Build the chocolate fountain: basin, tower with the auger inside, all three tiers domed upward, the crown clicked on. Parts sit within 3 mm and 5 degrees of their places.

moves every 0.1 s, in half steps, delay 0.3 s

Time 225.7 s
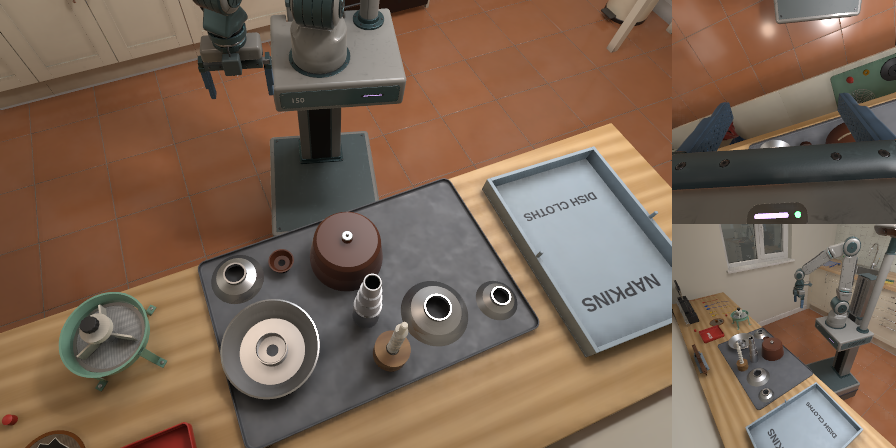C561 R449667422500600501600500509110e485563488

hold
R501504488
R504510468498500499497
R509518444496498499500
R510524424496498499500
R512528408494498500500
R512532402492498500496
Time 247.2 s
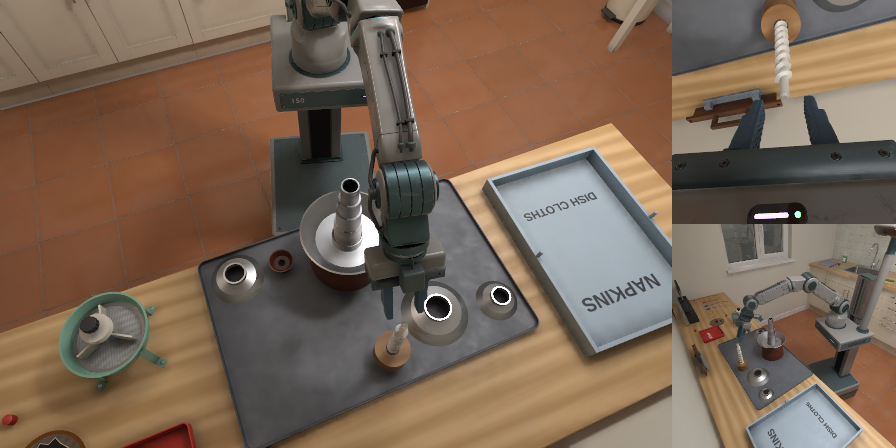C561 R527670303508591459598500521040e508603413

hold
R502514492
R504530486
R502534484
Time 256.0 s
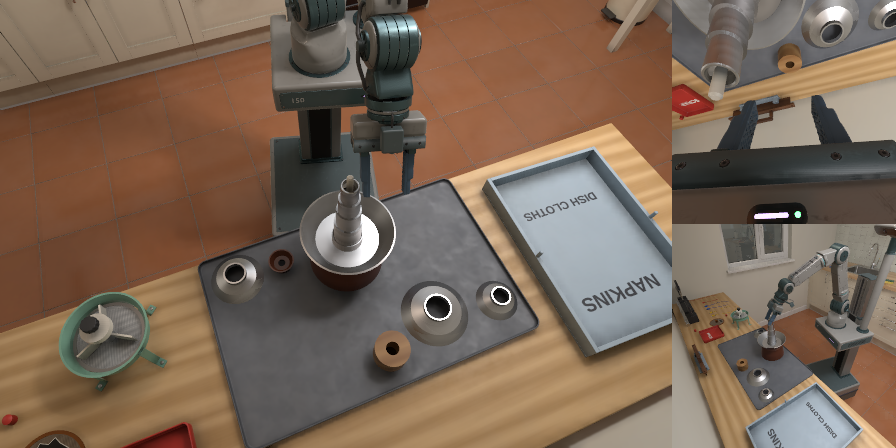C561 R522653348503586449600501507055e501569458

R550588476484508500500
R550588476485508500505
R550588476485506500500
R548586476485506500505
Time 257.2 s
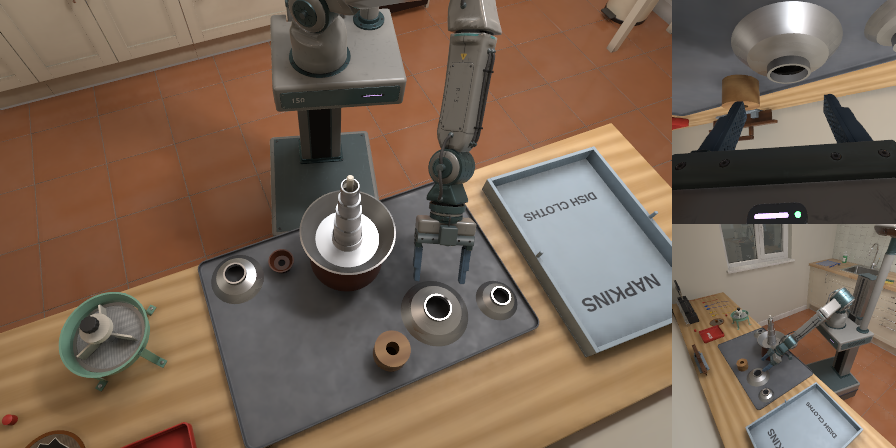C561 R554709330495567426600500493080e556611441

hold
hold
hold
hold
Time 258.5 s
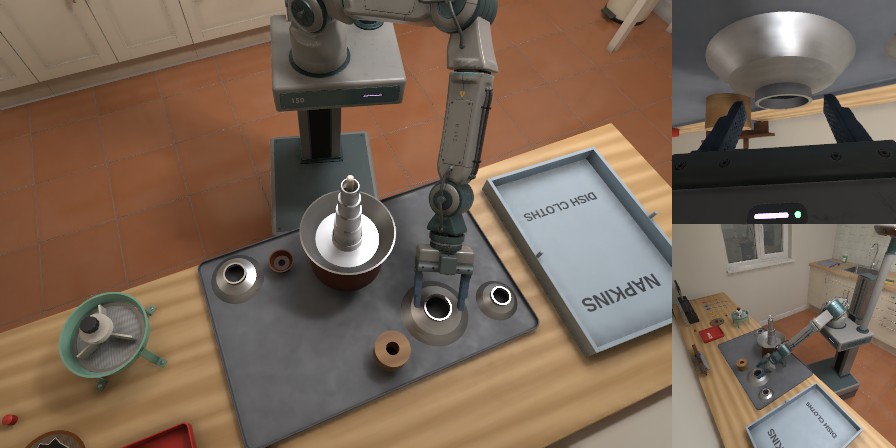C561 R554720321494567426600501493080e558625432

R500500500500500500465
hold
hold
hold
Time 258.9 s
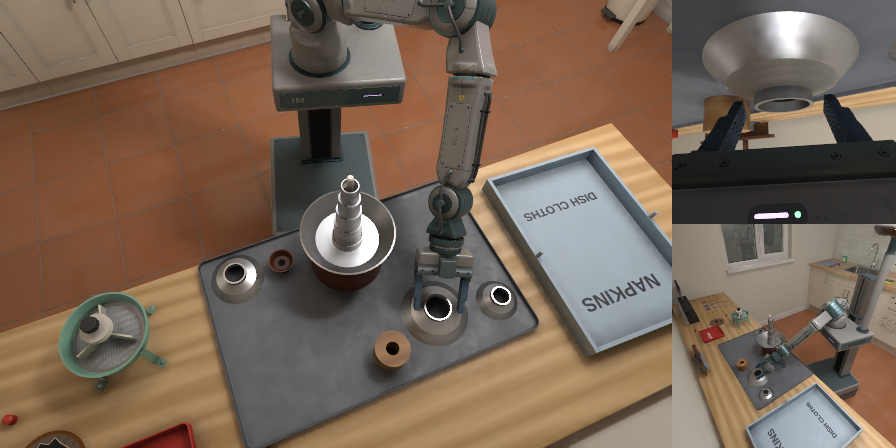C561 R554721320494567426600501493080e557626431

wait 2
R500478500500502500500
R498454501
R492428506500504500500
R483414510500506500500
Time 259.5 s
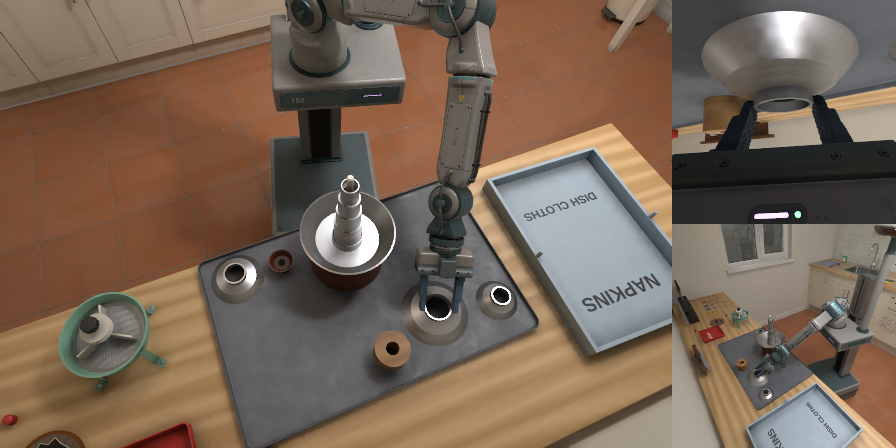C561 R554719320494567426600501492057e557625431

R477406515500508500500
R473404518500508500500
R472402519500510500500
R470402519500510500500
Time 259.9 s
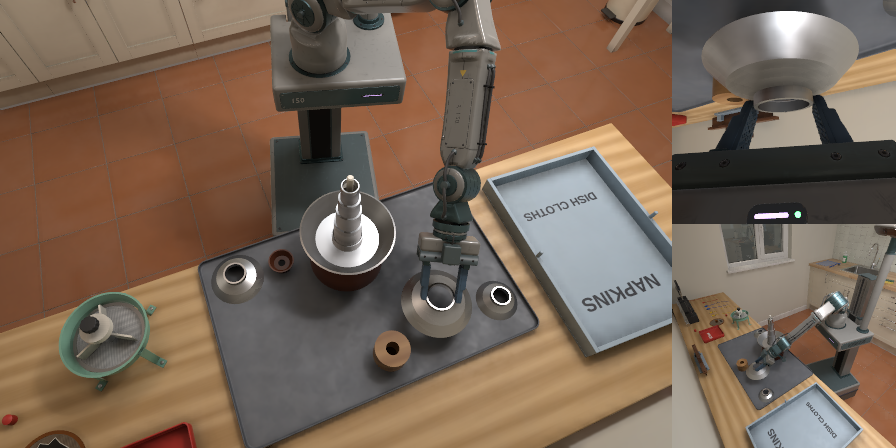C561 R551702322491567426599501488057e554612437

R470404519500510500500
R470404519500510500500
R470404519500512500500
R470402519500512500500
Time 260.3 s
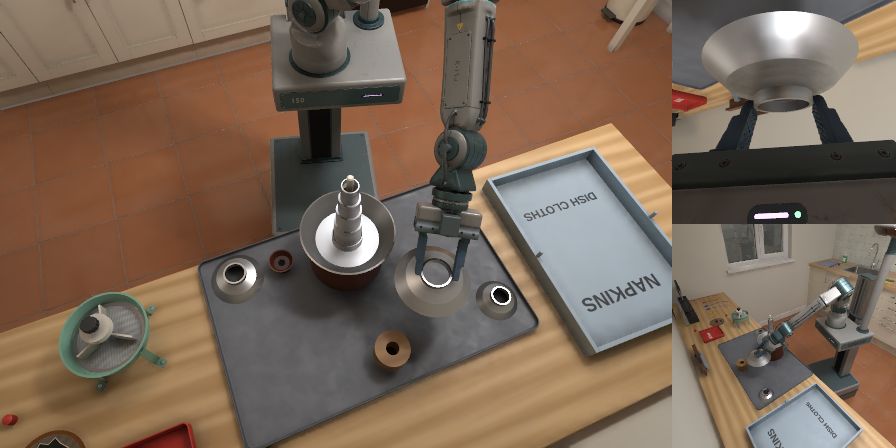C561 R546683326487567427598500482057e550601443

R470404521500512500500
R465406522500512500500
R463408523499514502500
R460410527499514502500
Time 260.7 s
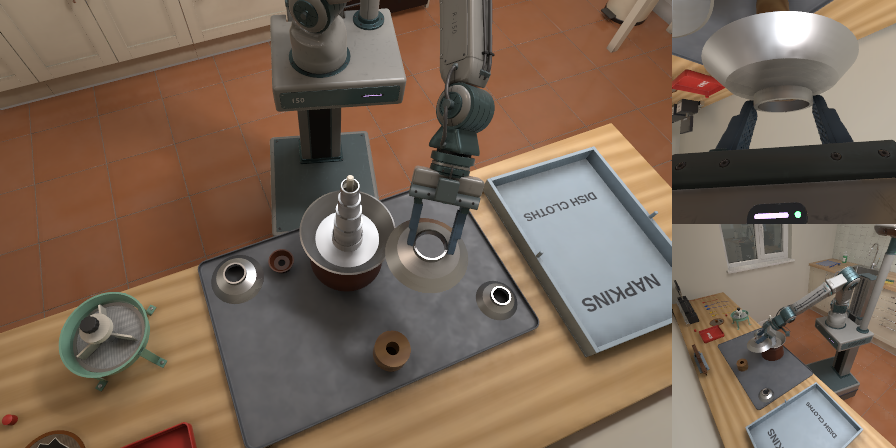C561 R538660331480567429596500473057e542588454

R452416533500514500500
R442426538500512500500
R434450545500510500500e456464542
R431476548500508500500
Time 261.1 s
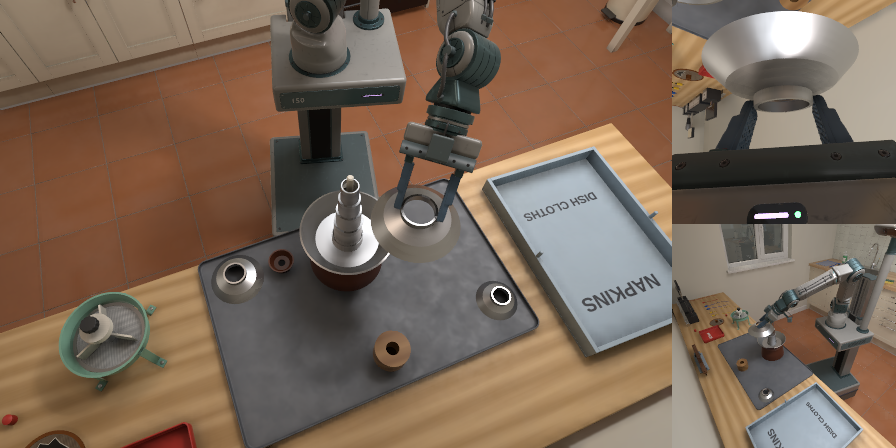C561 R531642336473567431593501464057e538582460

R426504551500508500500
R429526549500508500500
R446550539500506500500
R464566528500504500500
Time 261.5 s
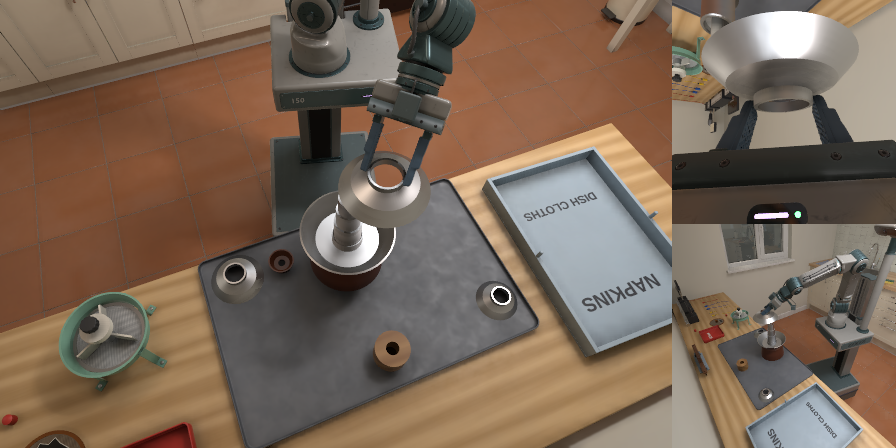C561 R516634346469567433591500458057e529574469

R482578514
R493584504
R498586501
R500580500
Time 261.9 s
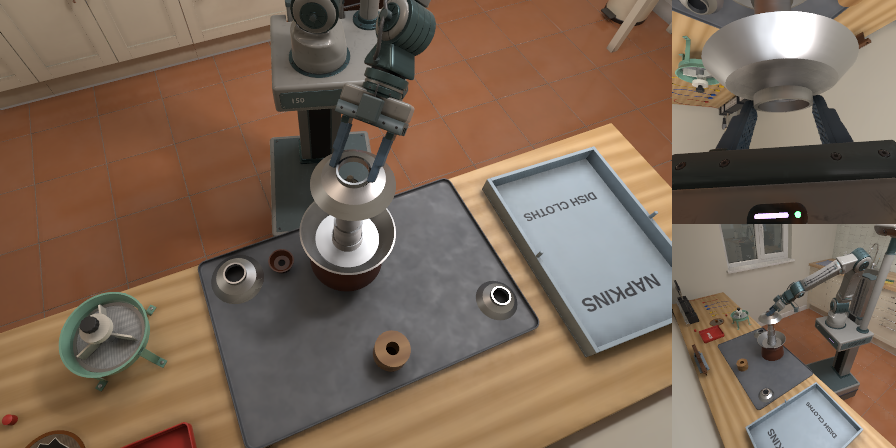C561 R505648353466567434589500454057e530574473

R499566502
R499554502
R500538500
R500524500
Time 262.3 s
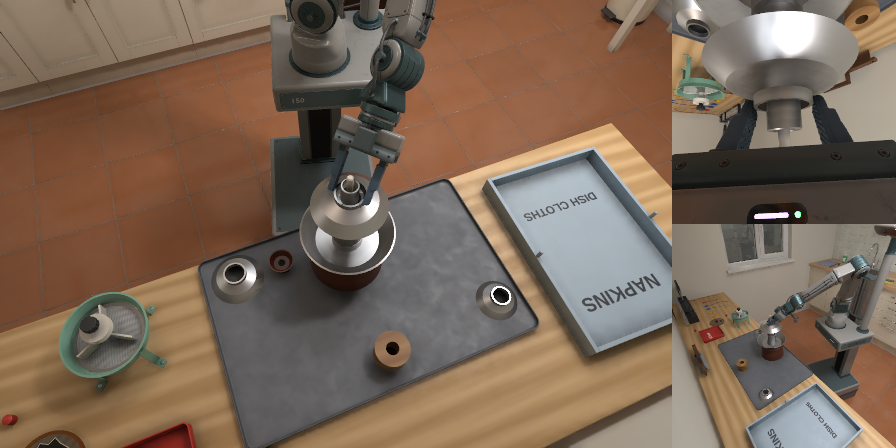C561 R505665353466567434589500454057e539580466

R499512502
R499502502
hold
hold
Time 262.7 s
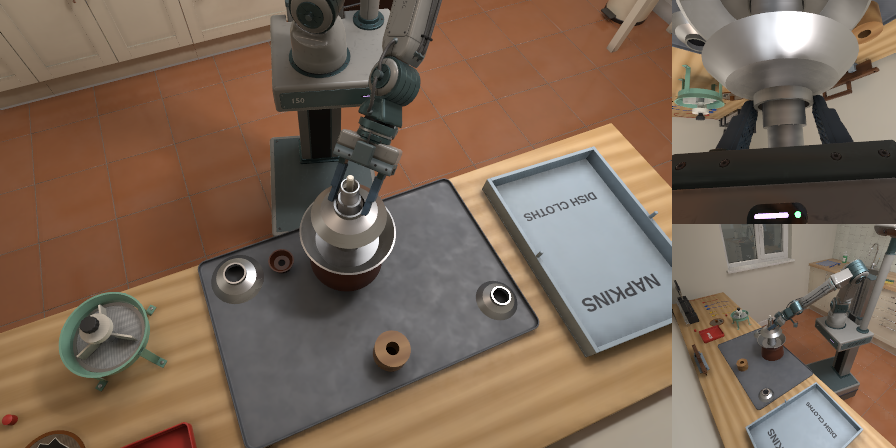C561 R505671353466567434589500454057e542583463

hold
R500500500
R501502498
R501504498
R500504500
R499506502
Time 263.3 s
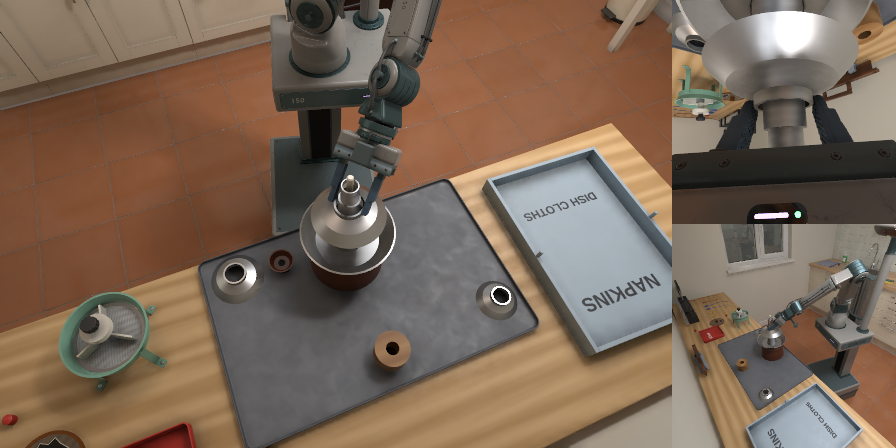C561 R505671353466567434589500455057e542583463

R500508500
R500510500
R500510500
R500510500
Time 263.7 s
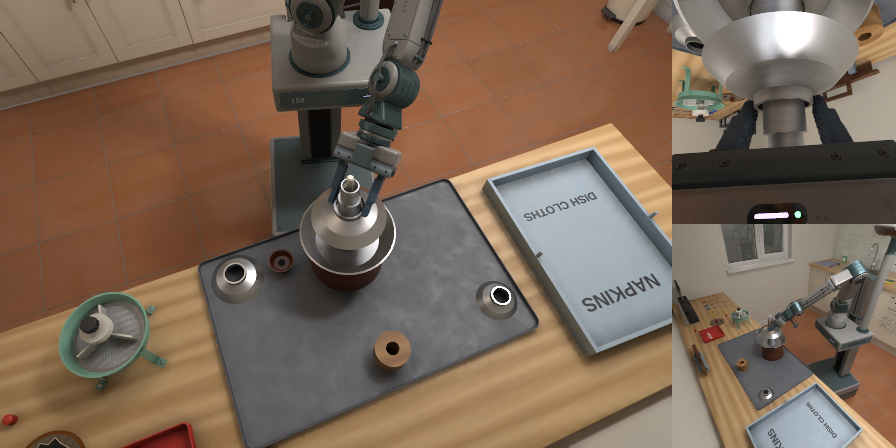C561 R505673353466567434589500454057e542584463

R500512500
R499512502
R499510502
R500510500
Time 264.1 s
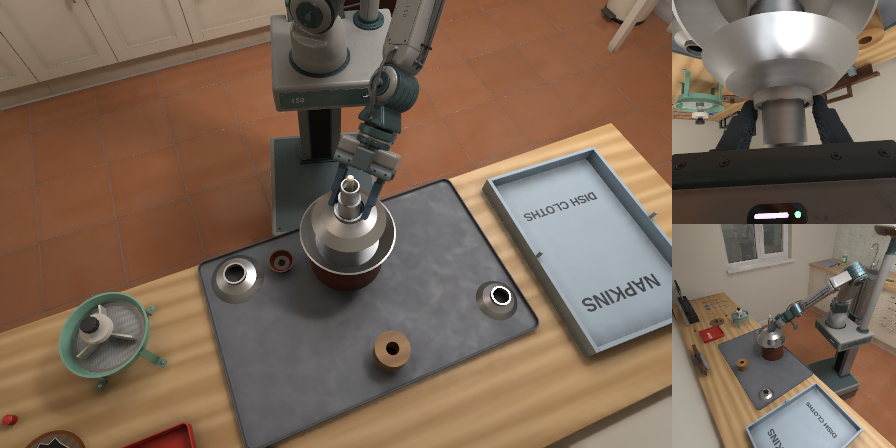C561 R505675353466567434589500454057e544585462

R500510500
R500510500
R499510502
R498512499
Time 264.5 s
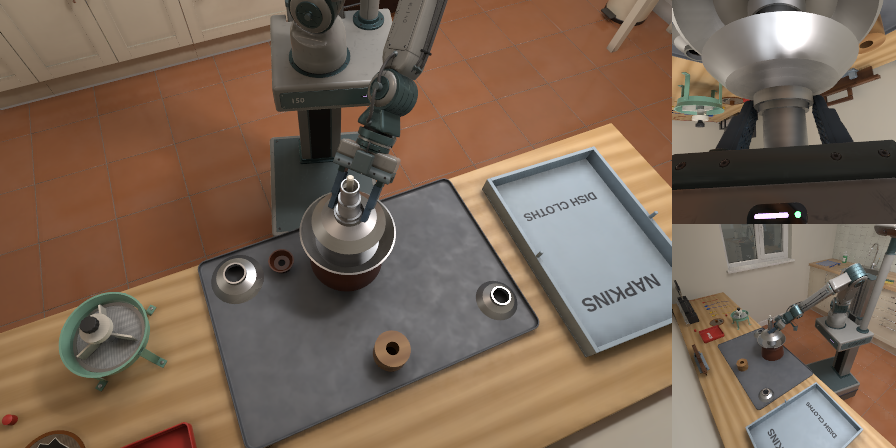C561 R505678353466567434589500455057e545587460

R498512499
R500510500
R499508502
R500510500
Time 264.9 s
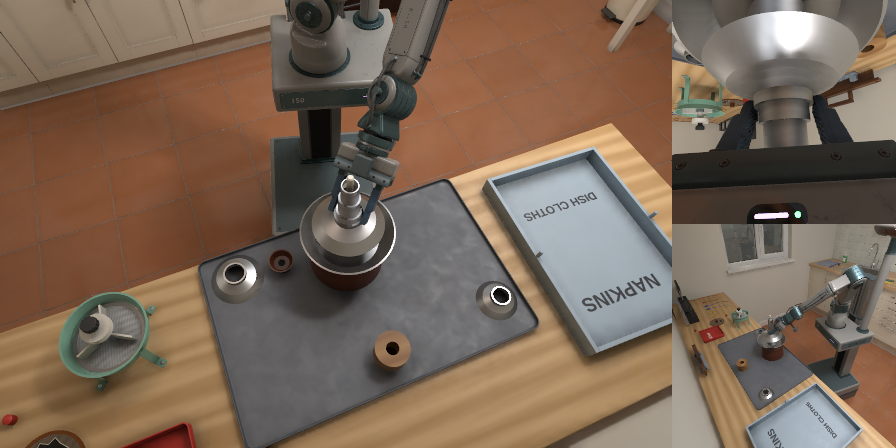C561 R505680353466567434589500455057e546588459

R500510500
R500508500
R500506500
R500504500
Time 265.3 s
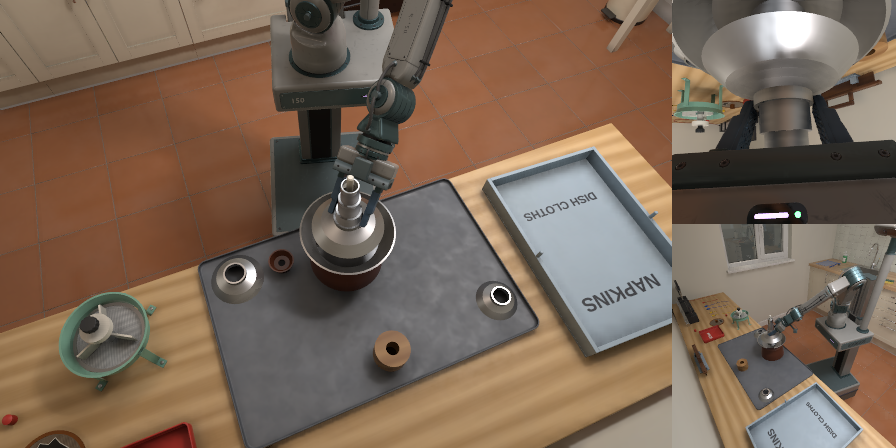C561 R505683353466567434589500455057e547590458

hold
hold
R500500500500500500523
hold
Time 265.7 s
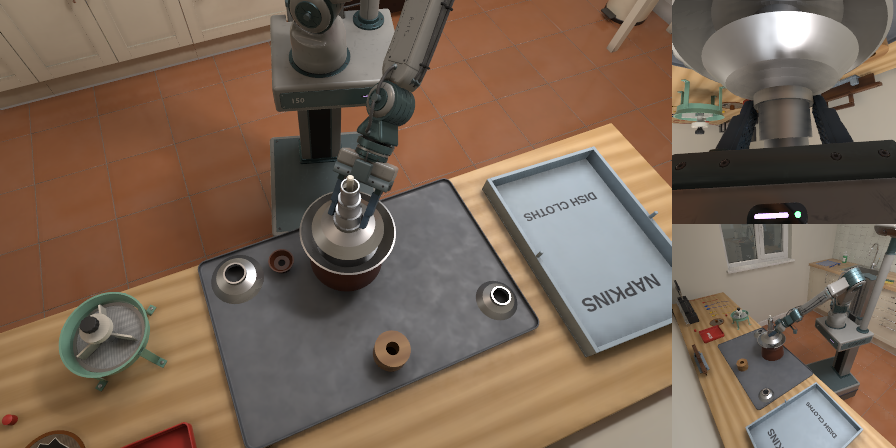C561 R505684353466567434589500455057e548591457

hold
hold
R504494509
R512484524
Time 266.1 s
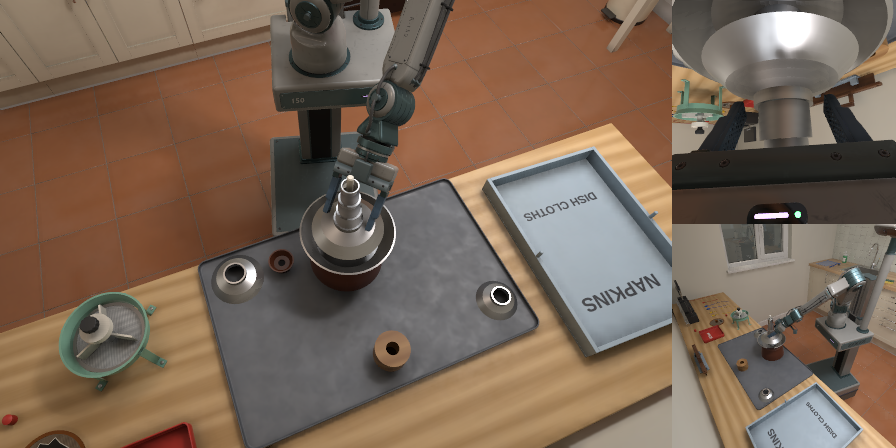C561 R505684353466567434589500455080e548591457

R518474540
R522468549
R507462550
R481458547
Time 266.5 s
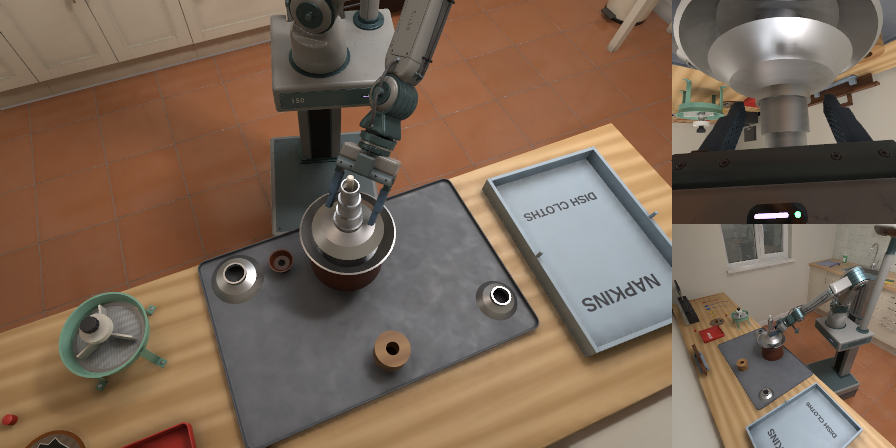C561 R507681358466567434589500455080e548588464

R456456542500500500497
R441458536
R428474522
R417500507
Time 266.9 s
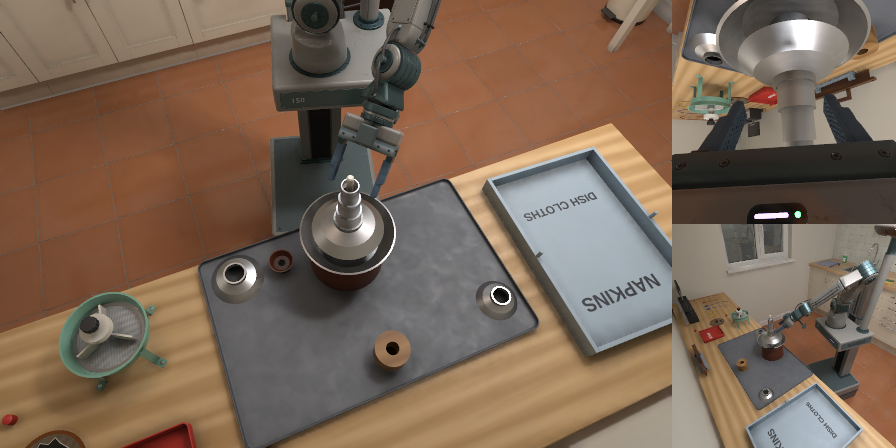C561 R504672368467567434589500455077e544581476

R414526489
R415546477
R419560470500498500497e485520394
R424568465e487534387
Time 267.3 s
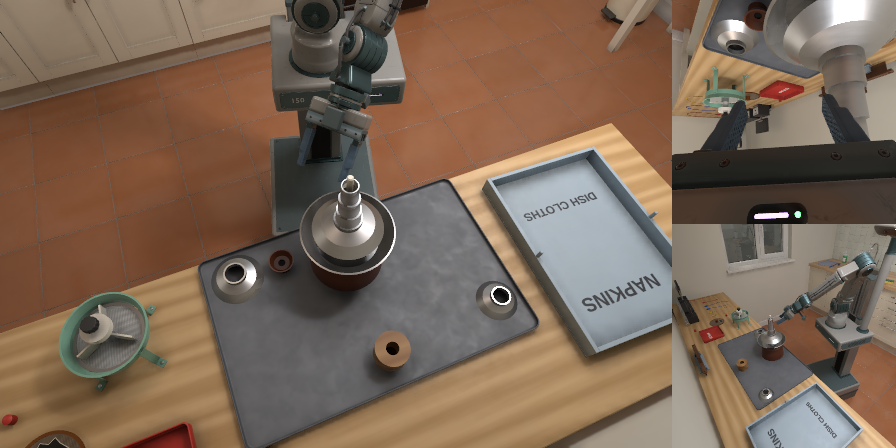C561 R487671370467567434589500455077e535577472

R429570464e485544384
R429572463e481552385
R430572461
R432574461
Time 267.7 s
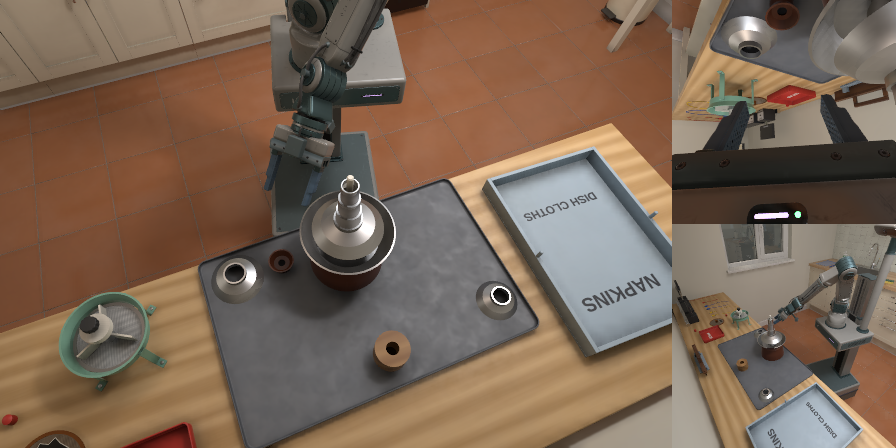C561 R472683364467567433590500456074e532581454

R434572462500500500497
R438572461500500500497
R447564465
R462552471e481558447
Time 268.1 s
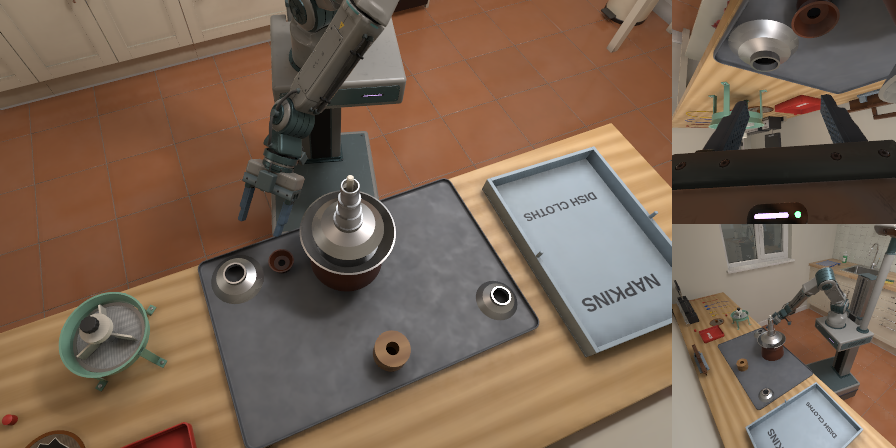C561 R456701354467567434590500456071e525597425

R477538477
R488526482
R492514490
R497506497
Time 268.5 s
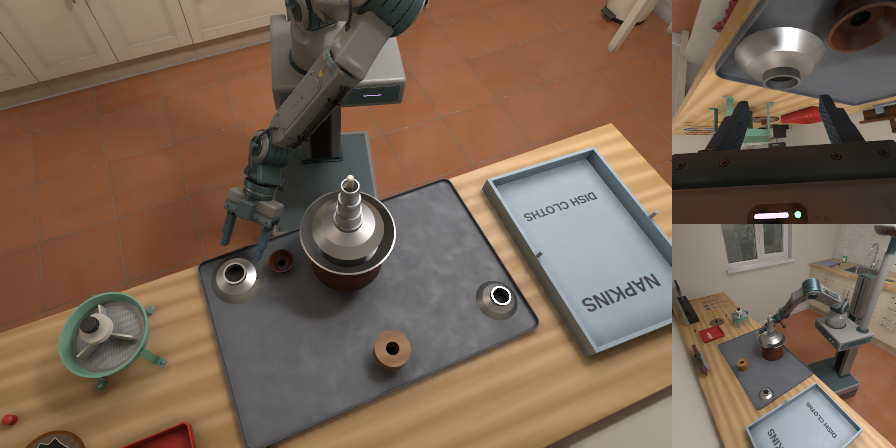C561 R447713348467567434590500456071e521608414

hold
hold
hold
R493510486
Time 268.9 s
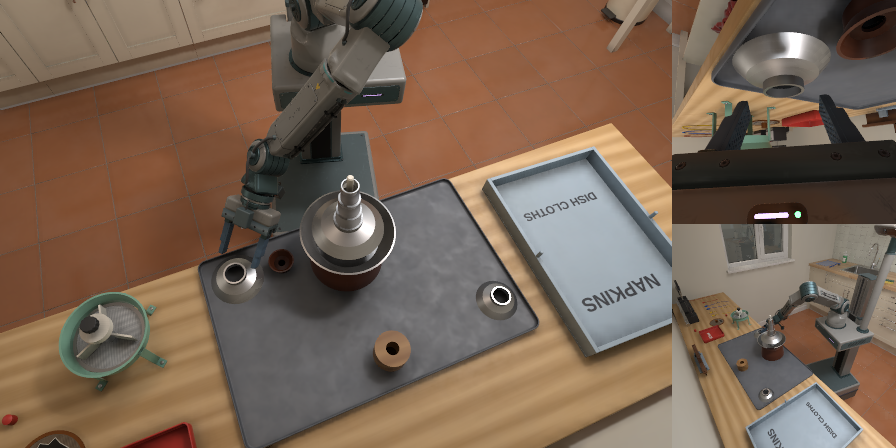C561 R446716346467567434590500456071e519612411

R488522474
R487526472
R489522478
R492516483
R493512488
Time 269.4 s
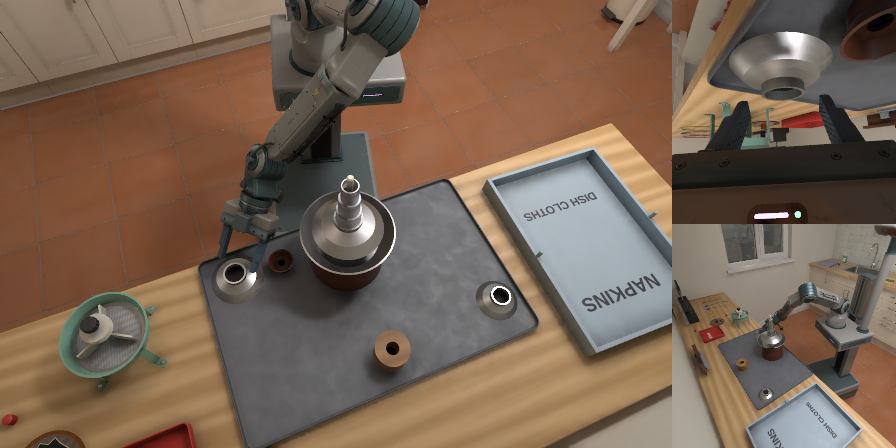C561 R444719343467567434590500456071e517616408

hold
R499502498
R500500500500500500466
hold
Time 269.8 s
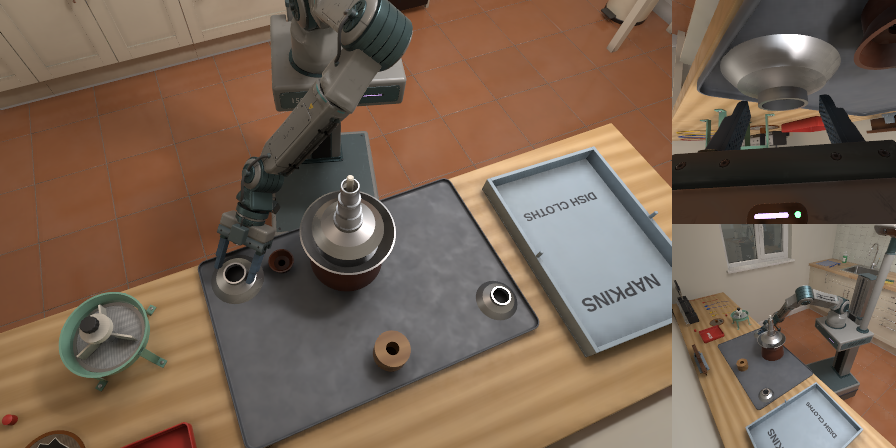C561 R443722339467567434590500456071e516619406

hold
hold
hold
hold
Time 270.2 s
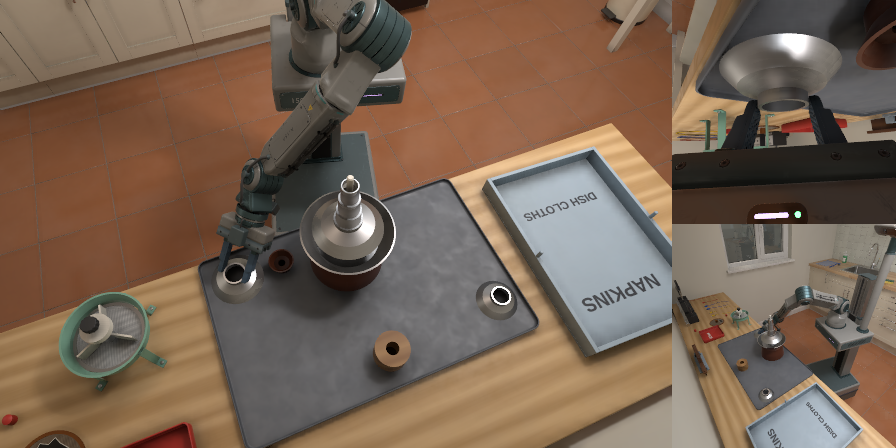C561 R443722339467567434590500456049e515619406

R500476500
R502450501
R514426504500502500500e504436538
R526412505e510424554
R535402507500504500500e509414567
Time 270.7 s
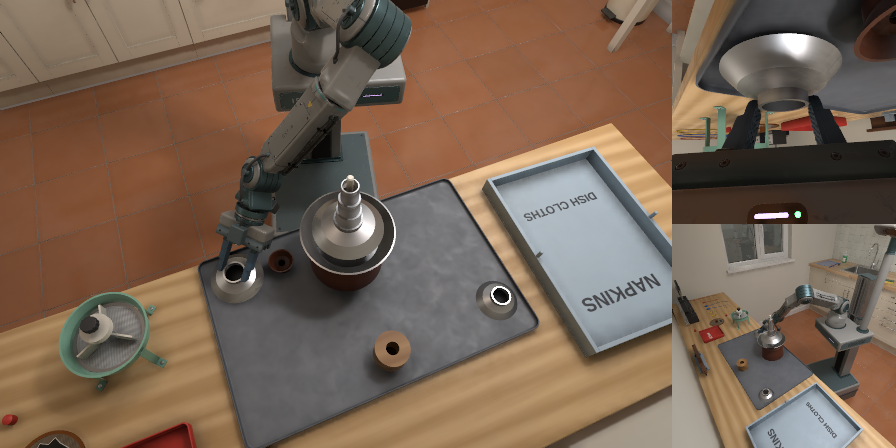C561 R443719339467567434590501456049e515617407

R537400508500504500500e505412574
R539400508500504500500
R541400509500504500500
R539400508500506500500
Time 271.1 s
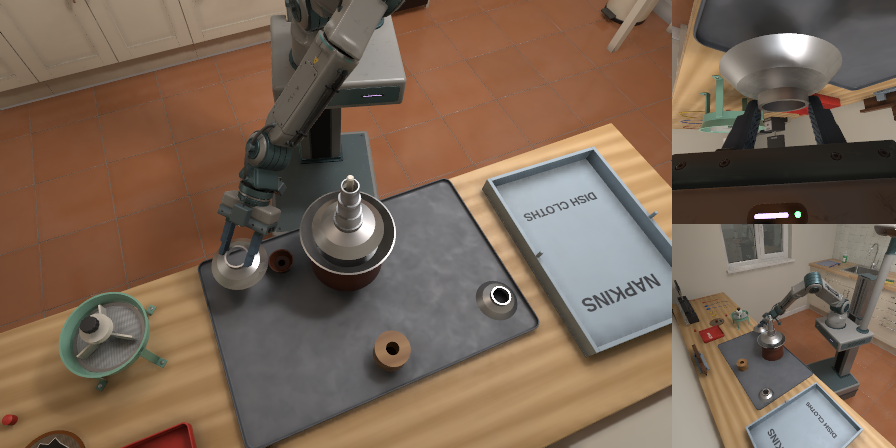C561 R449696341465567434589500454049e517596422

R539402508
R542402507500504500500
R543402509500506500500
R547404510500506500500
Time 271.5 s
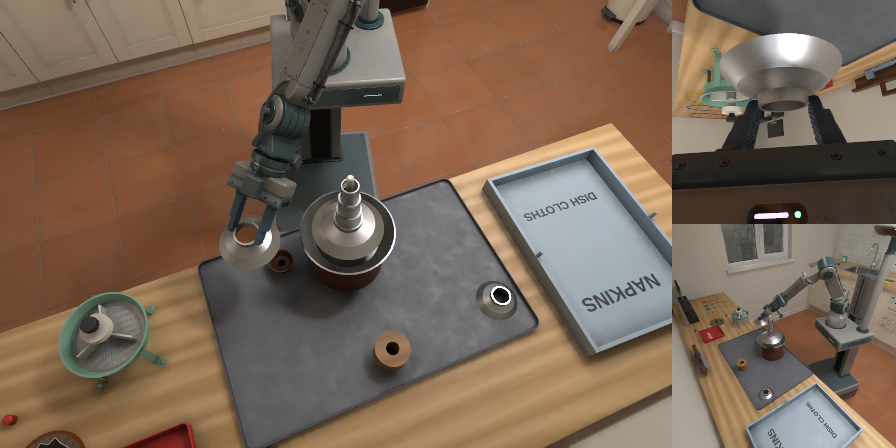C561 R457677343463567436587500451049e515584435

R551408510500506500500
R557412511498506499500e485474562
R565418513500506500500e487478557
R574430516500506500500
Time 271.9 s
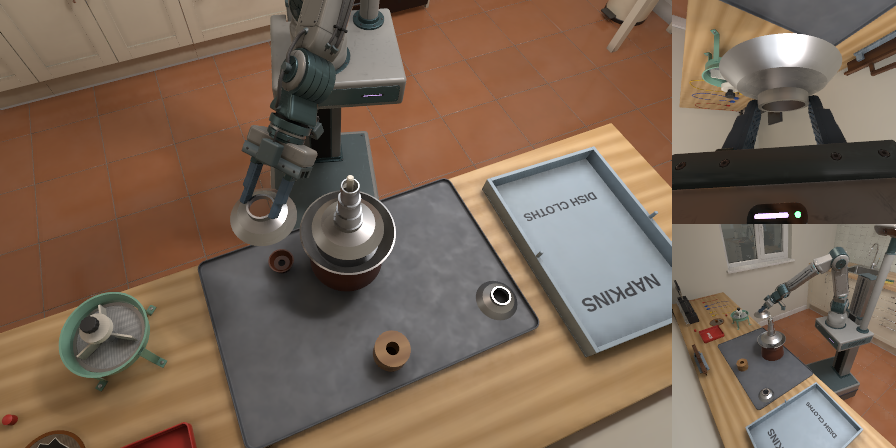C561 R468654345460567438585500447049e511571456

R587446517
R596470521500504500500
R598496522
R584522518500502500500
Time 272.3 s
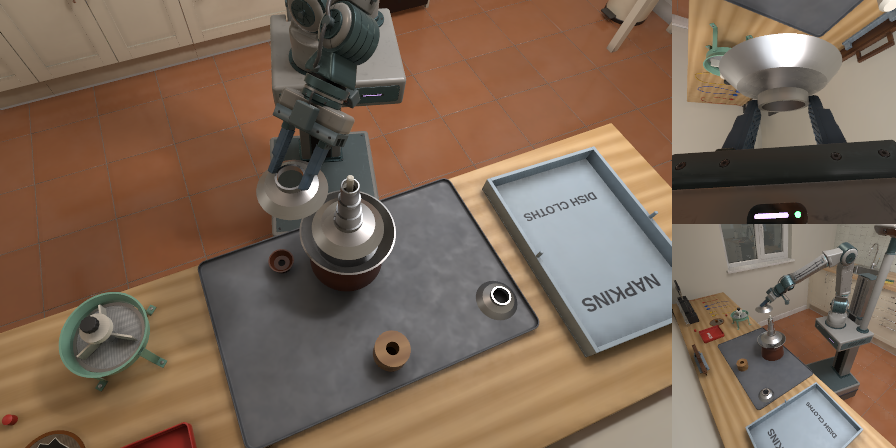C561 R485638349458567439582500443049e510568467

R563542513500502500500
R535566507
R515580504
R503576503
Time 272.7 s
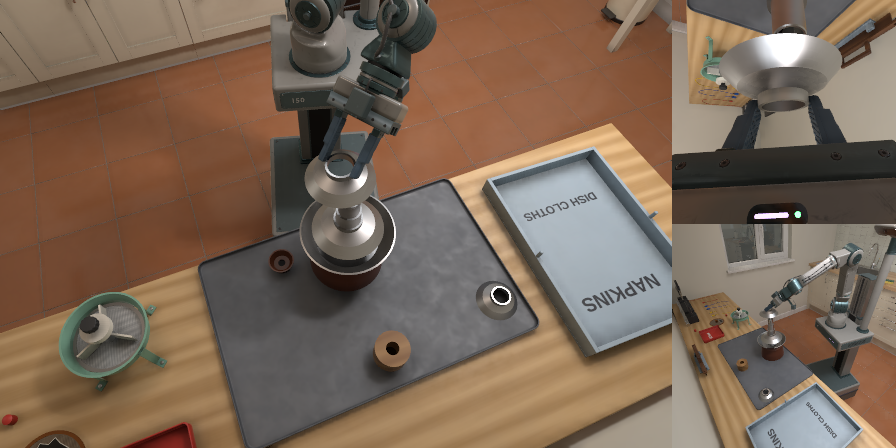C561 R503642353457567440581500441049e517569469

R499560502
R498542501
R498528501
R499514502
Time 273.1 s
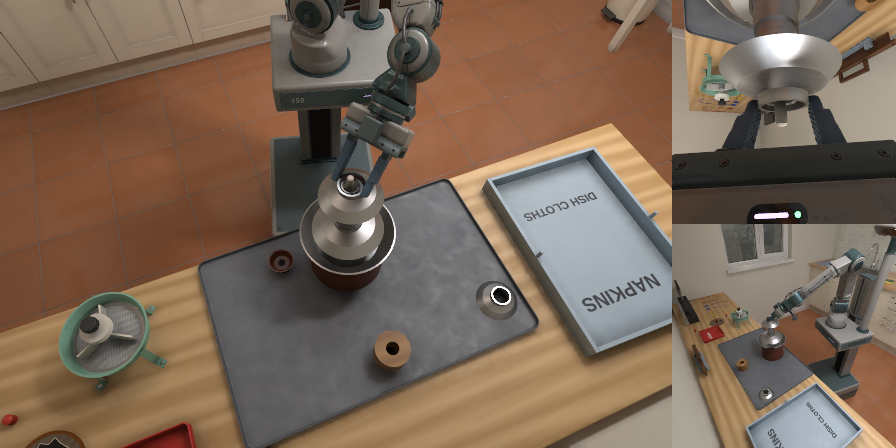C561 R505657353457567439581500442049e527574465

hold
hold
hold
R498500499
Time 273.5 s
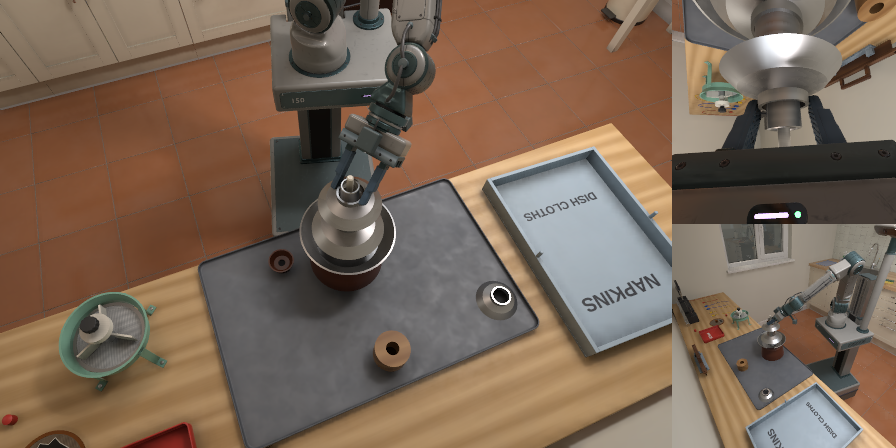C561 R505661354457567440581500442049e530576464

hold
R498502499
R498504499
R500506500
R500508500
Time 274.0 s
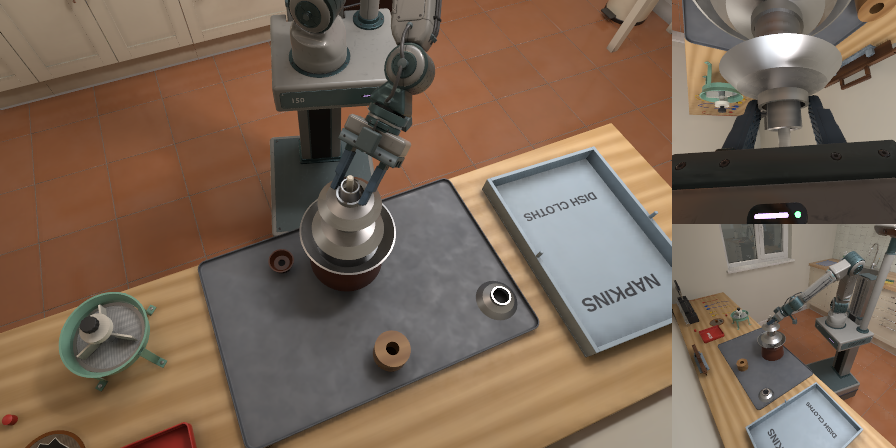C561 R505661353457567440581500442049e530576464

R500510500
R498510499
R500510500
R499510502
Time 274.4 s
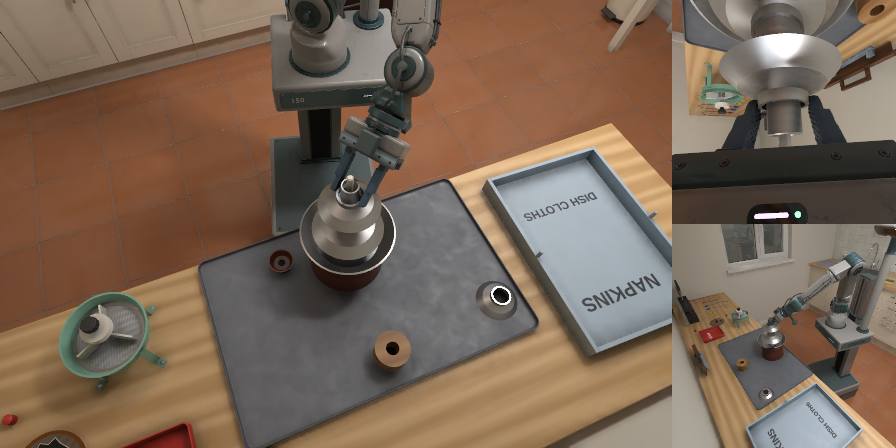C561 R504663353457567439581500442049e531577463

R499510502
R500510500
R500512500
R500512500
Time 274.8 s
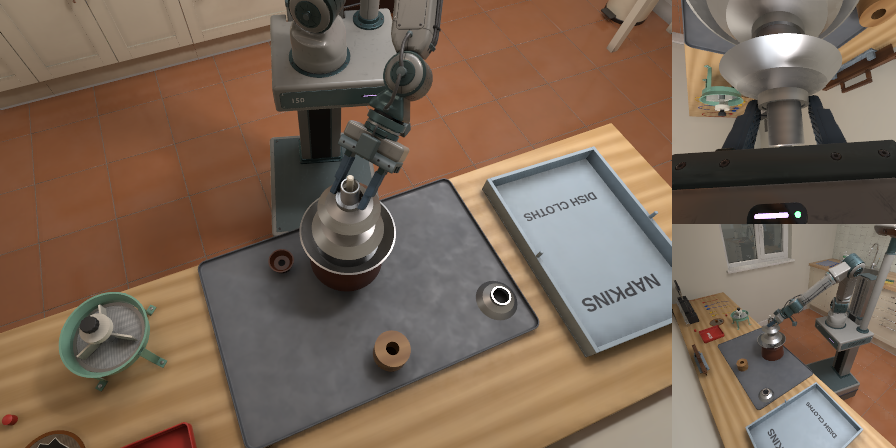C561 R504665353457567439581499442049e533578463

R500510500
R500510500
R499510502
R499510502
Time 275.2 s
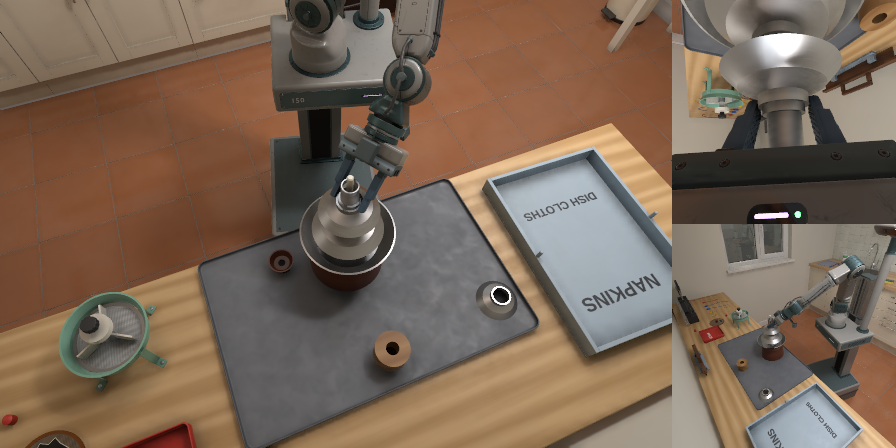C561 R505668353457567439581500442049e535579461

R500510500
R500512500
R500510500
R500508500
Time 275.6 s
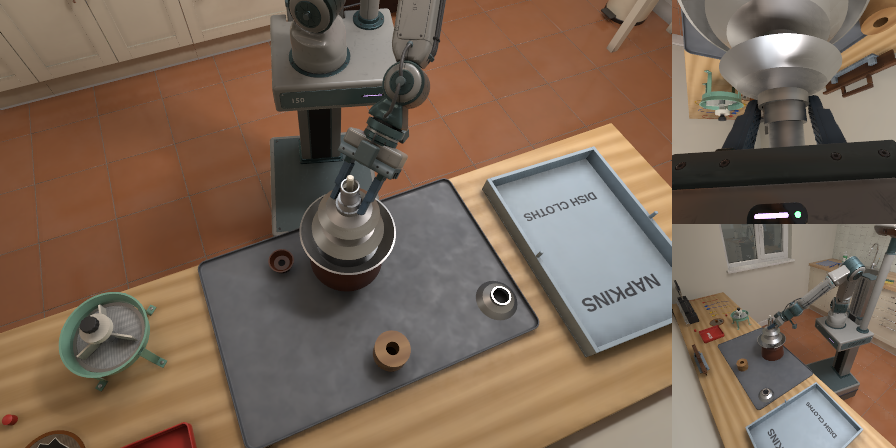C561 R504670354457567439581500442049e536580461

hold
hold
hold
R500502500500500500523
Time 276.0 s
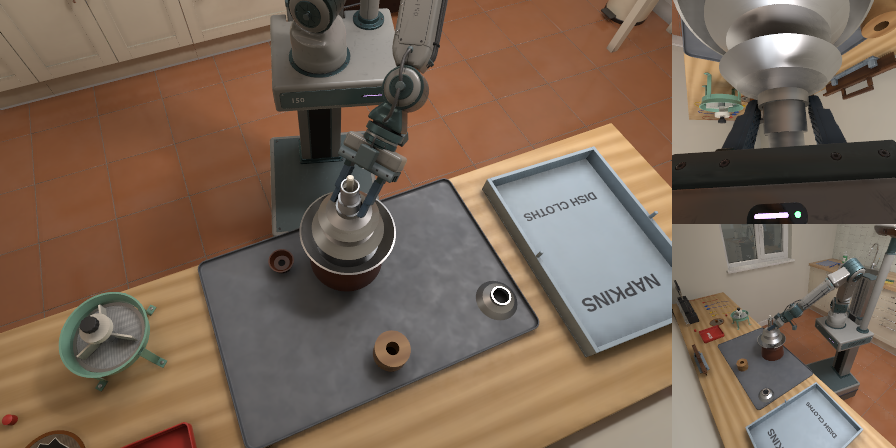C561 R504672353457567439581499442049e538582460

hold
R498500499
hold
R504494507
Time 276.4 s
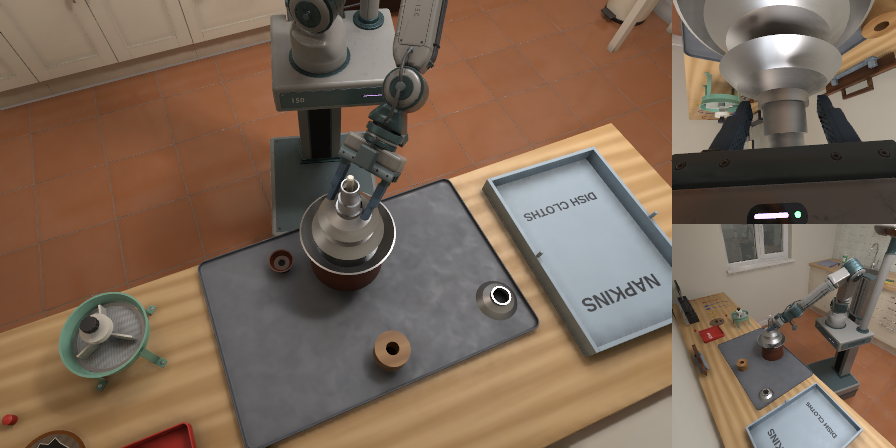C561 R505672353457567439581500442072e539582460

R517484521
R526474534502498501500
R532470542504494501500
R536478535504492499500
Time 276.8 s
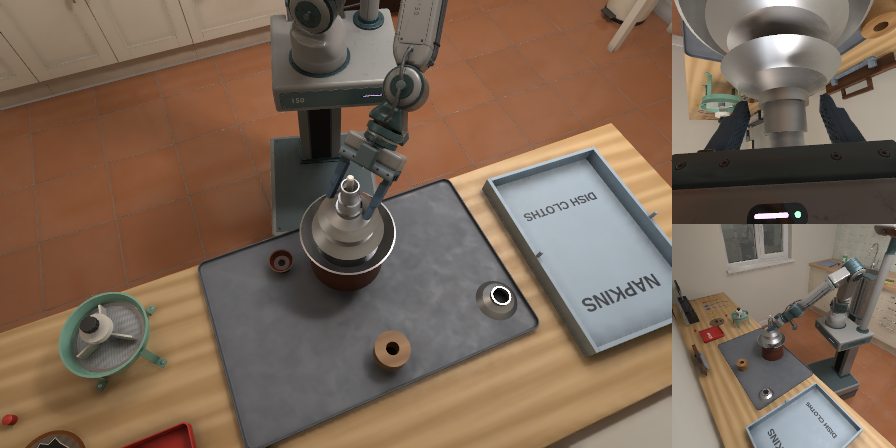C561 R506671355457567439581499442072e538581462

R543490518507490498500
R553508495511486499500
R568522477513482499500
R577532467511480499497
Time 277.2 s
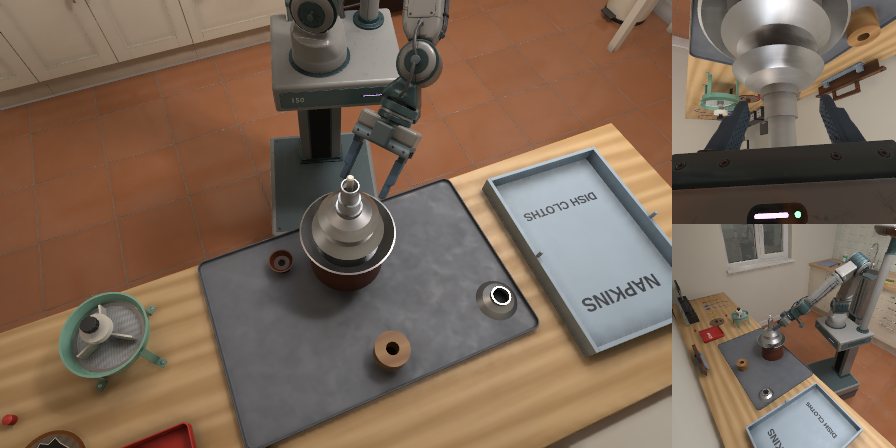C561 R513666362460569439584501446072e534576469

R580536465511482499500
R568534471509486496500
R552528477507488496500
R546524481509484498500
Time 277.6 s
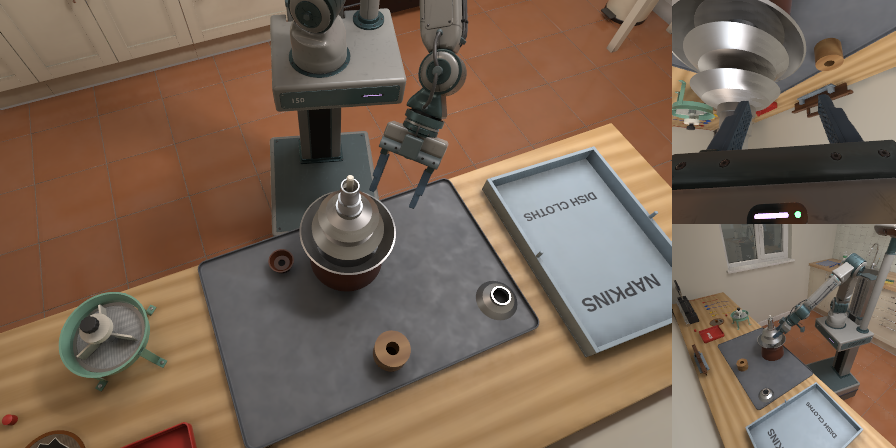C561 R530672356469575441591505459069e534579462

R551526480513478497500
R558534476516474496500
R564538471518472496500
R572542472518470496497
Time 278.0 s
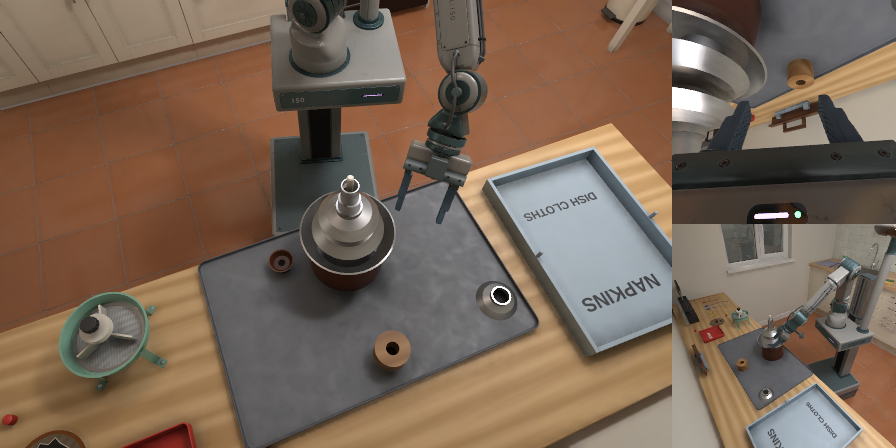C561 R540678352476579443595506468069e535581456

R576544471518470496497
R579546469518470496500
R582550466519472497500
R584552464518472496500
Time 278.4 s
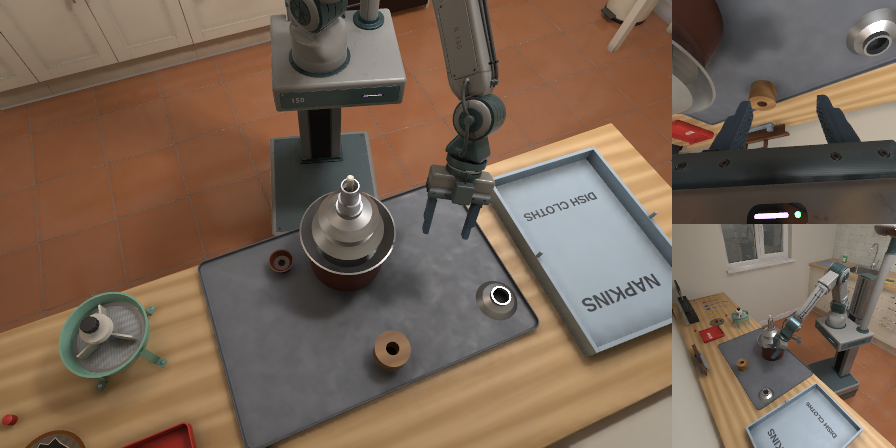C561 R557688345491587452600507493066e532588440

R583552466516474496500
R581552468516476496500
R575556468516478496500
R557554472509482496500
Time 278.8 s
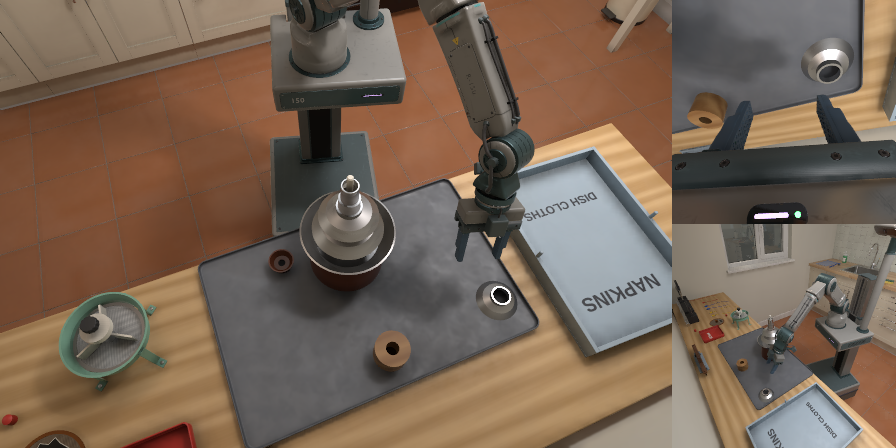C561 R573698339500593462599505512066e532598428

R537548479502492499500
R520536487500498500500
R510528492
R503518495
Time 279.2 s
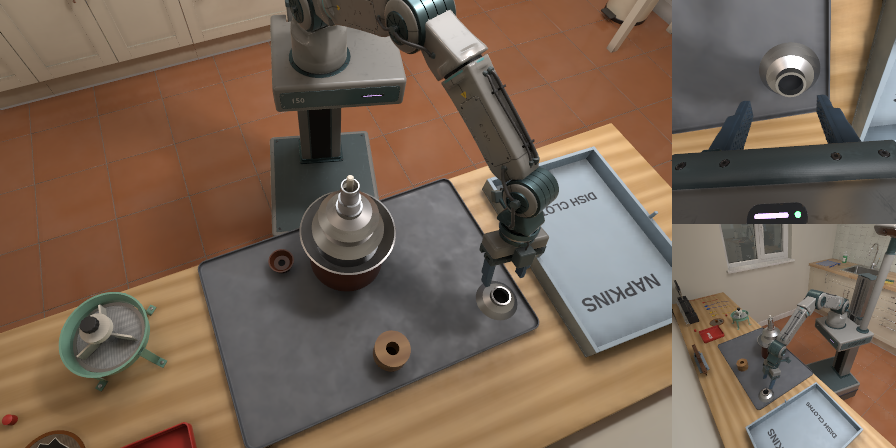C561 R587709332507596472597501526066e535617416

hold
hold
hold
R501516496
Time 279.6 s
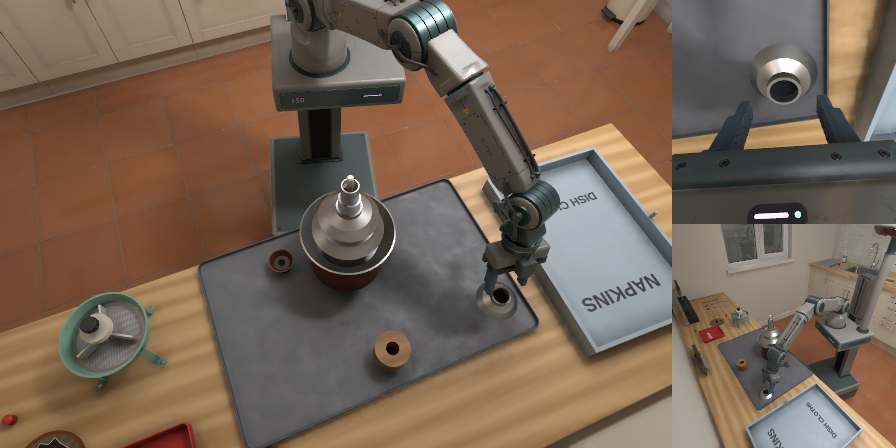C561 R589715331507596472596501526066e537625413

R503534490
R503540488
R501532490
R500522494
R501516496
